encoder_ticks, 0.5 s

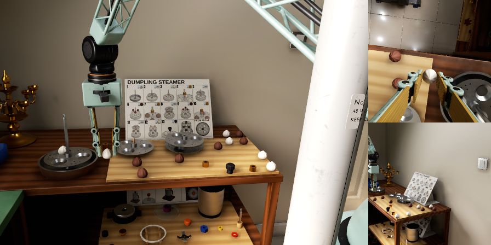R joints -36 50 90 0 41 37, 727 497 111, -1 -1 -100, 1 100 -1, 36. Torso joints 155. Camera -272 401 546, 93 -16 -32, -16 -99 3
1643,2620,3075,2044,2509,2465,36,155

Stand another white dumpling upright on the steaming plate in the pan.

1590,2694,2892,2050,2605,2527,30,155
